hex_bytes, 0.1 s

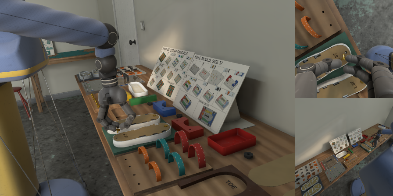R -153 417 905, 4 100 -1, -97 4 23, 6, tips 0 -17 159, 15 14 161, -15 9 159. Base. Camera 474, -3 32 95, 100 9 0

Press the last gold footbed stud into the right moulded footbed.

8088058027ED80387FFFF800800800800800800800800800800800800
